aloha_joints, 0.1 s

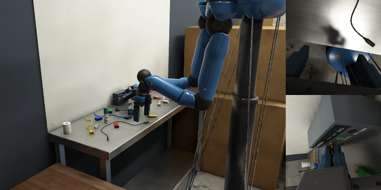R joints 25 4 82 60 -49 -4, 608 -301 52, 85 32 -43, -23 -50 -84, 7. L joints -15 2 113 1 -110 170, 438 120 81, 7 -3 -100, -42 -91 0, 94. Torso joints 802. Base. Camera 277 1482 606, 11 -95 -28, -99 -11 0
[-0.253, 0.036, 1.966, 0.015, -1.928, 2.965, 1.00, 0.433, 0.063, 1.437, 1.042, -0.850, -0.077, 0.08, 0.802, 0.000, 0.000, 0.000]

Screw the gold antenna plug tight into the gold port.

[-0.254, 0.036, 1.966, 0.014, -1.927, 2.965, 1.00, 0.434, 0.064, 1.434, 1.043, -0.850, -0.079, 0.24, 0.802, 0.000, 0.000, 0.000]
